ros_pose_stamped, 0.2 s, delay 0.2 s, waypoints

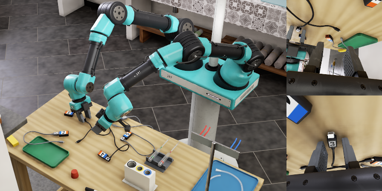R 697 -284 20, 2 26 -96, -99 10 1, 32. L 779 -102 119, 20 -57 -80, 95 33 0, 41. Camera 1722 921 1362, -61 -50 -61, -63 77 0
right_pose: {position: {x: 0.6974, y: -0.2842, z: 0.0196}, orientation: {x: -0.664, y: 0.736, z: 0.092, w: 0.095}}
right_gripper: {position: 0.0318}
left_pose: {position: {x: 0.7787, y: -0.1022, z: 0.1189}, orientation: {x: 0.551, y: 0.772, z: -0.184, w: 0.258}}
left_gripper: {position: 0.0411}

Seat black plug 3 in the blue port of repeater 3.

right_pose: {position: {x: 0.7024, y: -0.3057, z: 0.0683}, orientation: {x: -0.664, y: 0.736, z: 0.090, w: 0.094}}
left_pose: {position: {x: 0.7464, y: -0.1675, z: 0.1038}, orientation: {x: 0.602, y: 0.734, z: -0.199, w: 0.244}}
